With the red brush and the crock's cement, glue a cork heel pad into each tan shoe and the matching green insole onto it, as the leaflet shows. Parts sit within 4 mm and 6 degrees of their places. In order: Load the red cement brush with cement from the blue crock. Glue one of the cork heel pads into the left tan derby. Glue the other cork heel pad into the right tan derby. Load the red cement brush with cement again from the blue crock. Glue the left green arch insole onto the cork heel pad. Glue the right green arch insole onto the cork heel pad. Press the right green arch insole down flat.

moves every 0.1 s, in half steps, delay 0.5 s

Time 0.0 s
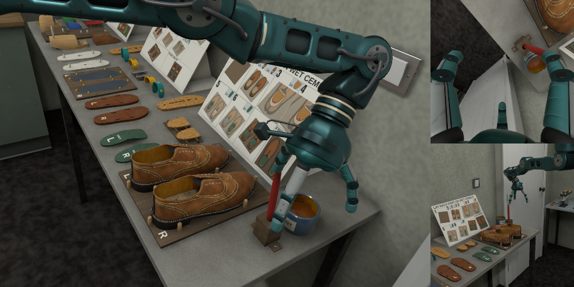C536 R543601358500600500564500577148t500416653i573542653m427542653e491523363

hold
R504482501501502498500t500506500i495497500m505497500
R511456503501504498500t500512500i490494500m510494500
R512454502499504498500t500511500i490494500m510494500
R504478501t500509500i491495500m509495500
Rt500506500i491495500m509495500
Rt500505500i491495500m509495500
Rt500505500i491495500m509495500
Rt500507500i491495500m509495500
R500498500t500508500i491495500m509495500
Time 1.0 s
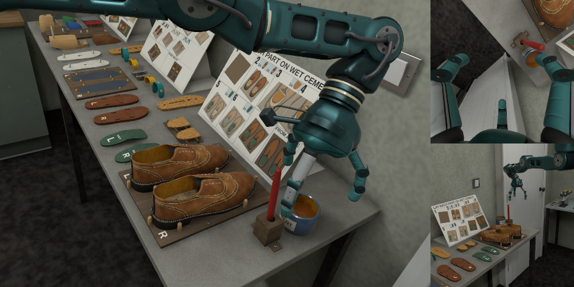C536 R544594359501600499565500576126t500428653i562536653m438536653e492520363

R501500502502498499500t500508500i490494500m510494500
R505502506504494499500t500508500i490494500m510494500
R509502513507490498500t500508500i490494500m510494500
R513506520509484498500t500508500i490494500m510494500
R515506527511478497500t500508500i489494500m511494500
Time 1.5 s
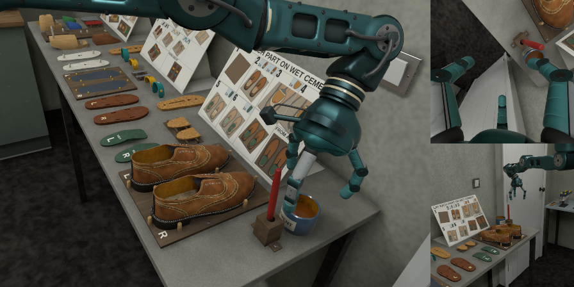C536 R544594359501600499565500576099t500439653i548528653m452528653e492520363

R515508534514472496500t500511500i489494500m511494500e498532508
R520504539516466494500t500512500i489493500m511493500e495534509
R517506541516460494500t500513500i490494500m510494500e491546508
R515504542516456494500t500513499i494497499m506497499e488550507
R512500543517450493500t500513499i496498499m504498499
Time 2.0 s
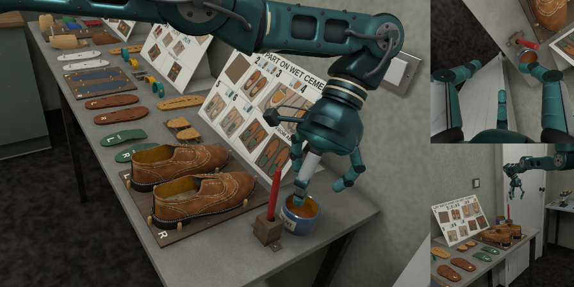C536 R547595363502600506556493582068t500451653i534519653m466519653e491524364

R508502544515446492500t500503499i494497498m506497498
R503498540512442489500t500509496i484491493m516491493
R495496536510440488500t500503500i500500501m500500501
R488496532506438487500t500502501i504502502m496502502
R484494526502436488500t500500502
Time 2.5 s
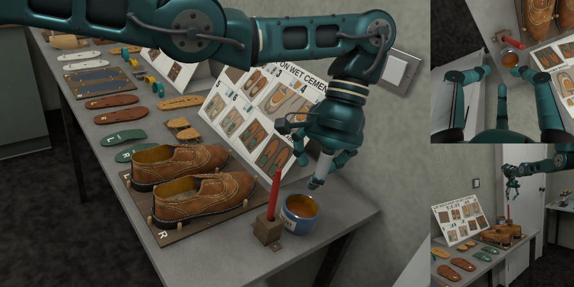C536 R551595374502598522522478595036t500470652i521512652m479512652e489535366

R480494519498436487500t500501501
R478492512494438484500
R475490507493440483500
R472488502488442484500
R471488498486446483500
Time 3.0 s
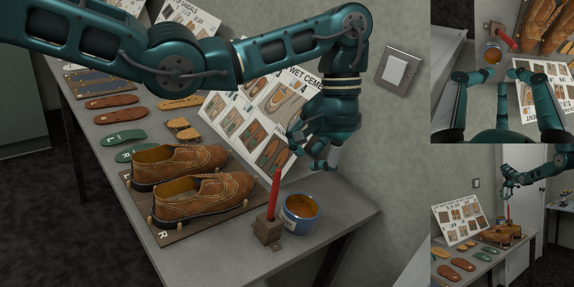C536 R549595383497596528466472590029t500475652i519511652m481511652e483550368

R473488494484452483500
R476486491484456483500
R478486489484462485500
R480488490485468487500
R482488490486472490500
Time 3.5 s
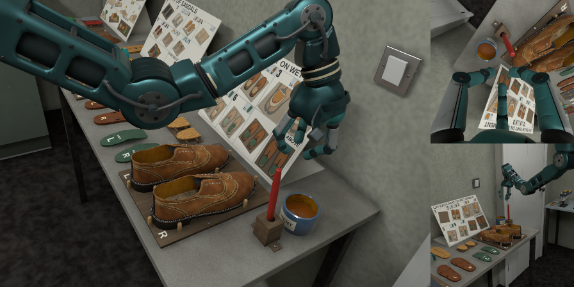C536 R543592385498598518422487561029t500476652i520511653m480511653e474564369

R486488492488478490500
R490492493490484491500
R493494494493490494500
R497498497496494499500
R498498499
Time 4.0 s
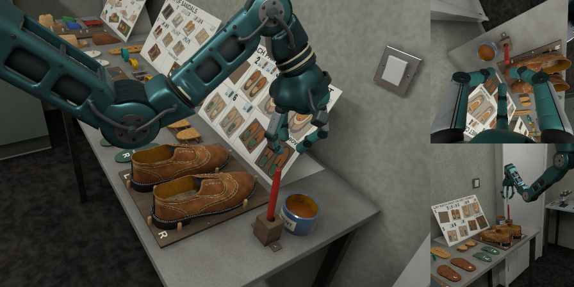C536 R537589382508600505406506532029t500476652i520511653m480511653e466573369

hold
hold
hold
R500508500e500508500
R500524500e498524499
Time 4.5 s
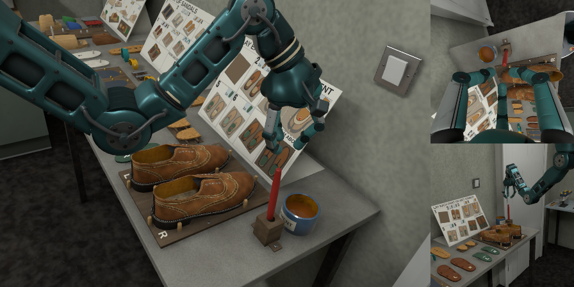C536 R536587380512599501403511523029t500476652i520511653m480511653e464575369

R500538500e498538499
R500540500e500542500
R500532500e500534500
R500516500e500518500
hold
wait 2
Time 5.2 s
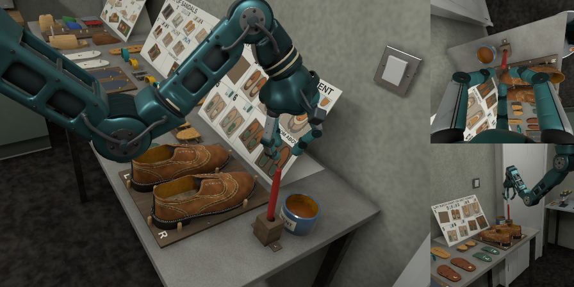C536 R536593380512599501403511523029t500476652i520511653m480511653e464582369

hold
R501510504498500501500
R502520509493500502500
R501540511488500505500
R502558509486502506500
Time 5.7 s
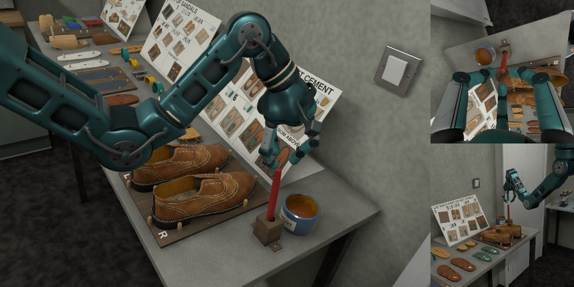C536 R536596380512599501403511523029t500476652i520511653m480511653e464584369

R505576504489502503500
R507584498494500500500t500503500i498499500m502499500
R506580493t500503499i496498498m504498498
R504566493t500508497i490494495m510494495
R504546495t500502499i498499499m502499499
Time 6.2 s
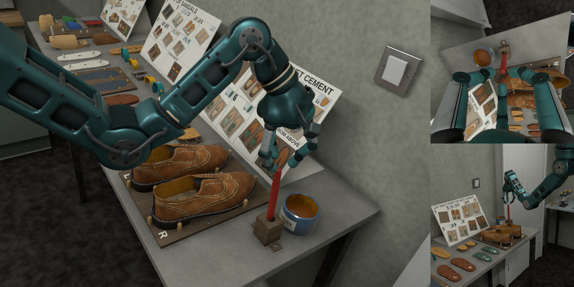C536 R536602382509599495403510523029t500476652i520511653m480511653e462585371

R501530498t500505498i494497498m506497498
R500514500t500497502i504503503m496503503
R500504500t500499501i500500501m500500501
Rt500503500i496498499m504498499
Rt500508497i491495496m509495496
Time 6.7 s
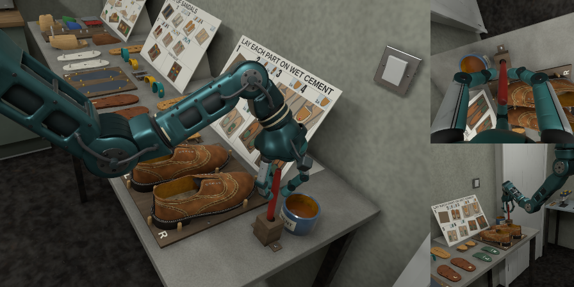C536 R537622381508599490403510523015t500482651i513508650m487508650e457589369

Rt500515493i482490489m518490489
Rt500521488i475485481m525485481
Rt500521488
hold
hold
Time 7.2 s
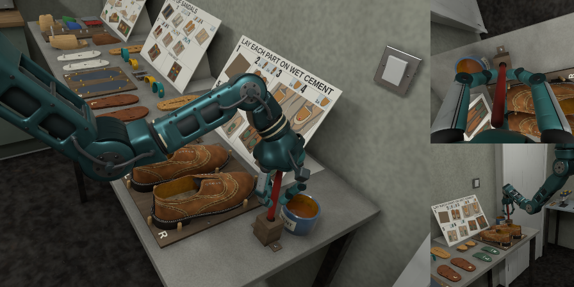C536 R538624381508599491403510523014t500483651i513507651m487507651e457590369

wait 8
R499488502
R498474501
R497454503
R495440503499502502500
R495434490502504501500
R494442471502508499500
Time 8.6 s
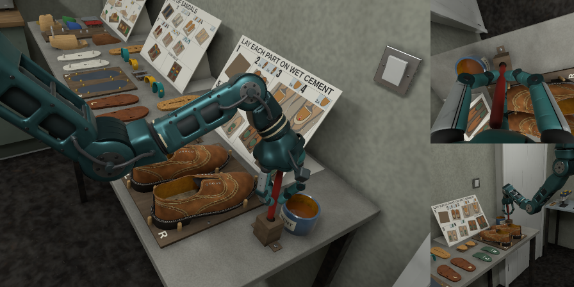C536 R537624381508599491403510523009t500485651i511506650m489506650e457590369

R497462441503514497500
R497480418503518497500
R496492401504522495500
R498496395504524493500
R499498393504524493500
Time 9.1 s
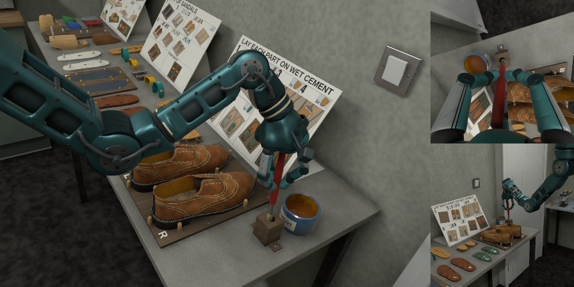C536 R536610380508599491404510525009t500485650i511506650m489506650e460587369

R500498396504524493500
R500498402504522495500
R499498412504520495500
R499498435502514494500
R498498458501510496500
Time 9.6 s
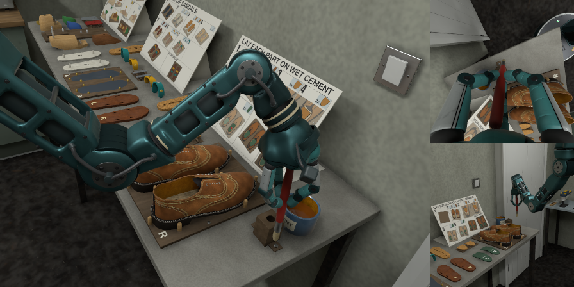C536 R536606357512599493410514542009t500485650i511506650m489506650e460590358

R499498481
hold
hold
R500500500
hold
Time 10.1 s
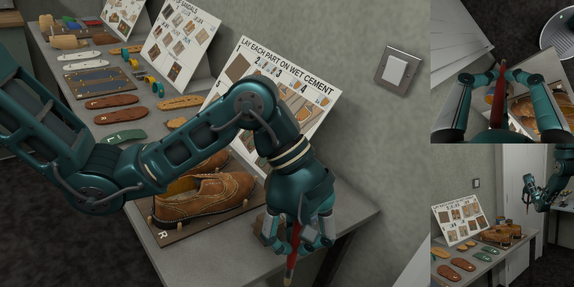C536 R536606334516599494420516558009t500485650i511506650m489506650e459591349

B501500503
B503500513
B506500527
R500500506 B509500542
B512501554
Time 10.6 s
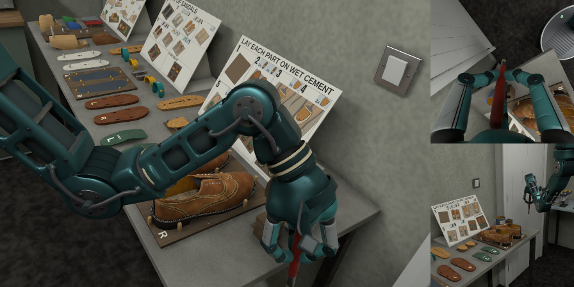C536 R536605333516599494420516558009t500485650i511506650m489506650e459591349

R500500506 B514501564
B515501570
R499500502 B516501574
B517501577
B517501577
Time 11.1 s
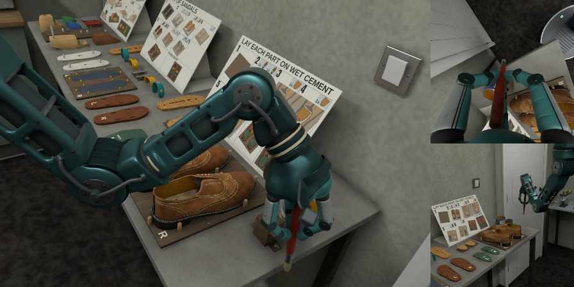C536 R537605352517599496414516549009t500485650i511506650m489506650e459591359

B516501573
B514501566
B513501557
B510501546
B507500532
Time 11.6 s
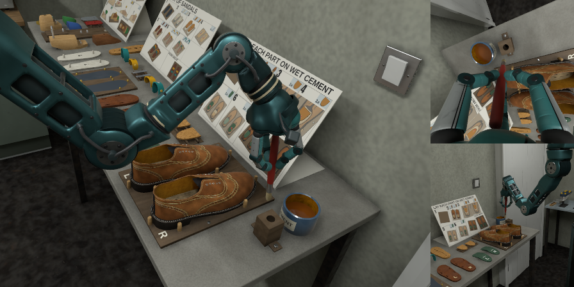C536 R532606397517599501404516524009t500485650i511506650m489506650e455591382

R501498496 B504500517
hold
R502500494
R501500496
hold
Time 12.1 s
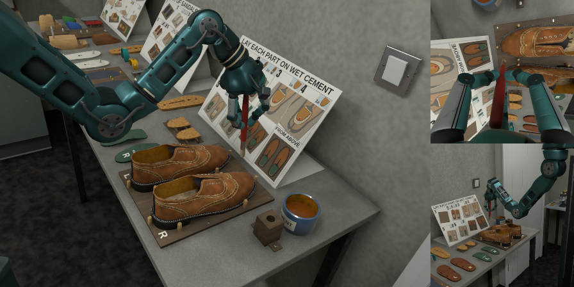C536 R521606428517599503402517506009t500485650i511506650m489506650e448591398

hold
hold
R507500490500504500500
R517500472502508499500
R532500449505512497500
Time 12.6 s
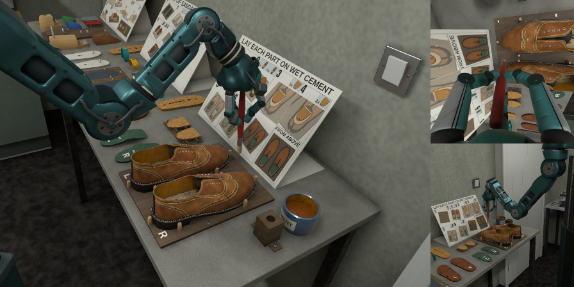C536 R520606428517599504401516505009t500485650i511506650m489506650e448591399

R544500430507518498500
R554498416507522498500
R558498411507524496500
R558500411507524496500
R556500410507524496500
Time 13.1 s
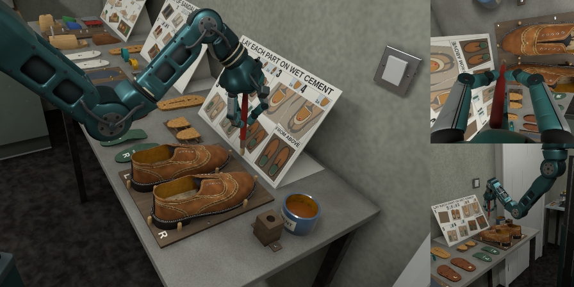C536 R524606423518598505402517510009t500485650i511506650m489506650e449591396

R553498414507524496500
R548500423507522496500
R536500442505516497500
R524498463503510497500
R511500483
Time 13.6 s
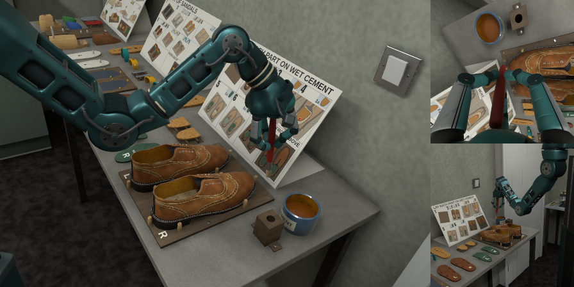C536 R539606400521597508407518531009t500485650i511506650m489506650e456588386

Rt500521487
hold
hold
hold
R502506499
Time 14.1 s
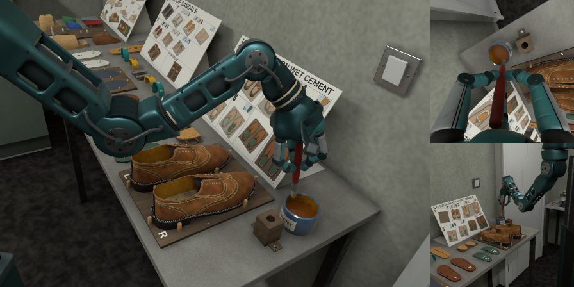C536 R547606387524597509412518544009t500485650i511506650m489506650e461586380

R507516498500502500500
R513532500
R516548501
R516556503
R513556504
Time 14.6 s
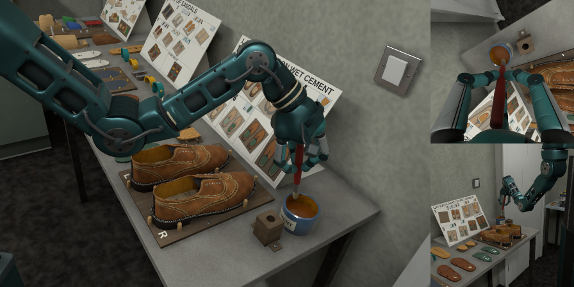C536 R548606387525597509412519543009t500486650i511506650m489506650e461586380

R509544505
R506530502
R504514501
R500502500
R498488499
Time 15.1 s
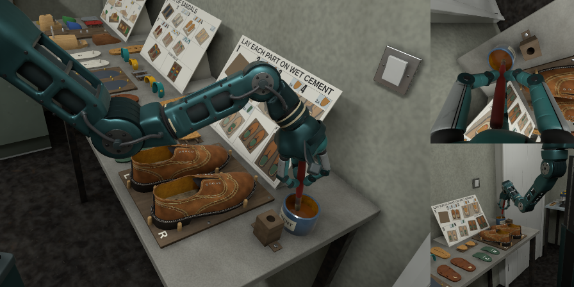C536 R551618387524597509412518544009t500486650i511506650m489506650e460586380

R494476498
R489456497
R483440495
R475432493
R464434494498498501500
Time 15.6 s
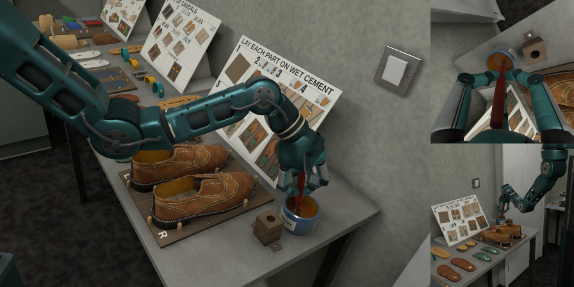C536 R552621387525597509412518544009t500486650i511506650m489506650e460587380

R443446495495496503500
R420460497494492505500
R399470495494490505500
R387476495492490506500
R383478494492490506500
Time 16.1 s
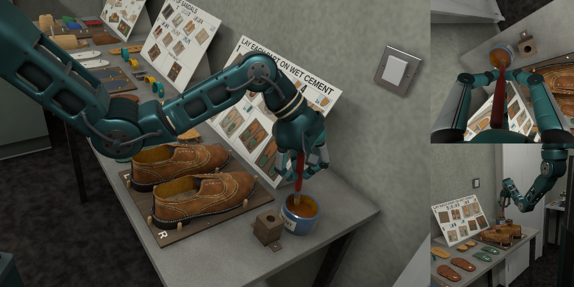C536 R547607386525597508412519544009t500486650i511506650m489506650e460587380

R384480497492490506500
R389480496492490506500
R395482496491490508500
R420486497494492507500
R446492498496494505500
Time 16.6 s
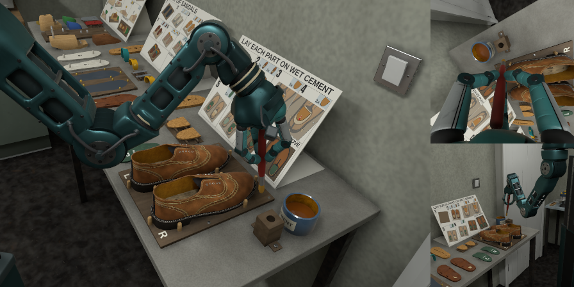C536 R521598384522598504409519536009t500486650i511506650m489506650e449595380

R475496499
hold
R500500500
hold
R500500500 B500500501
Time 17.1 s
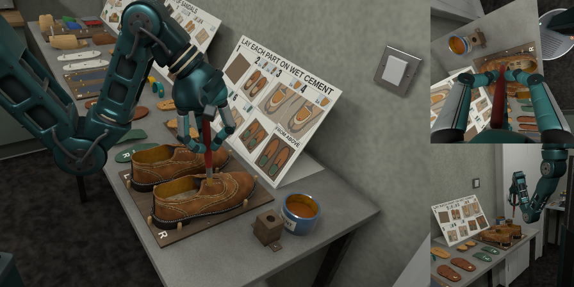C536 R497594383518598500406517528009t500486650i511506650m489506650e441599381

B499500507
B497500520
B496500535
R498500499 B494500548
R498500501 B493500559
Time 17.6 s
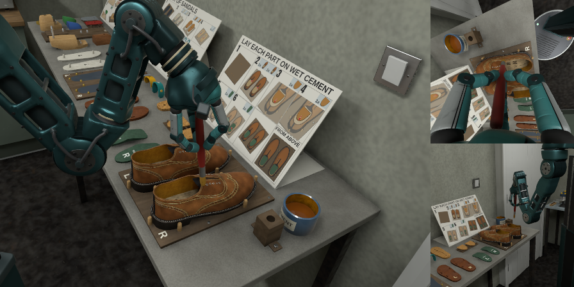C536 R497594383517599500405517527009t500486650i511506650m489506650e441599381

B491499568
B491499574
B490499576
R500500500 B490499576
B491499573
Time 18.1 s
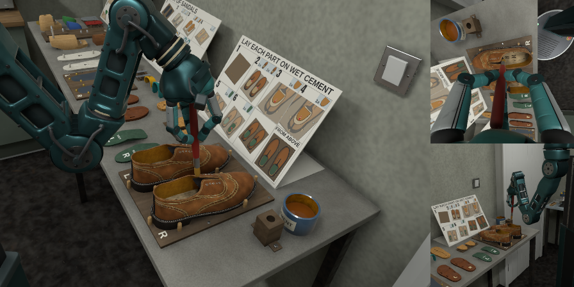C536 R491594394517599502402516514009t500486650i511506650m489506650e437599384

B492499568
B493499559
B494500548
B495500535
B497500522
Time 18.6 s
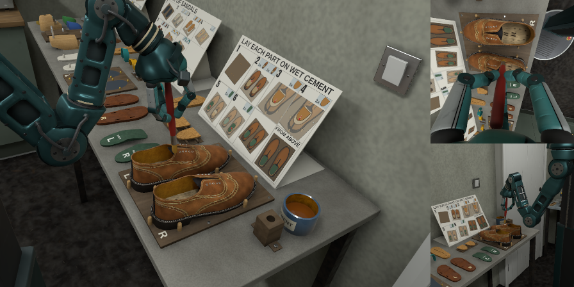C536 R477594411516599507402517487009t500486650i511506650m489506650e427599387

R502500499
hold
hold
hold
hold
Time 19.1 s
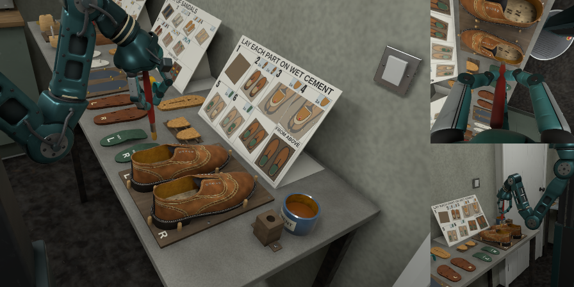C536 R466594420515599509406517472009t500486650i511506650m489506650e421599388

R502514499
R505534497
R508558500500502500500
R509574505
R506580508
